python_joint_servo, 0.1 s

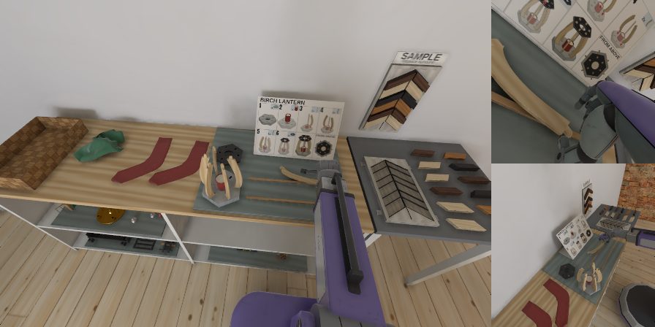R joints 7 77 54 -13 -41 10, 673 -94 51, -3 -12 -99, 98 -21 0, 30, tips 18 15 112, 15 84 114, 6 36 87, -8 31 78, -18 32 70. Torso joints 695. Base. Head 7 49. Camera 34 180 852, 65 8 -75, 12 -99 0
arm.servo_j([0.121, 1.339, 0.054, -0.227, -0.711, 0.173])
arm.gripper.move(0.030)
arm.move_thumb(0.018, 0.015, 0.112)
arm.move_index(0.015, 0.084, 0.114)
arm.move_middle(0.006, 0.036, 0.087)
arm.move_ring(-0.008, 0.031, 0.078)
arm.move_little(-0.018, 0.032, 0.070)
torso.move(0.695)
base.move(0.000, 0.000, 0.000)
head.move(0.118, 0.850)

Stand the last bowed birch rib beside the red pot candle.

arm.gripper.move(0.060)
arm.move_thumb(0.015, -0.009, 0.122)
arm.move_index(0.015, 0.100, 0.119)
arm.move_middle(0.006, 0.036, 0.086)
arm.move_ring(-0.008, 0.031, 0.077)
arm.move_little(-0.017, 0.033, 0.070)
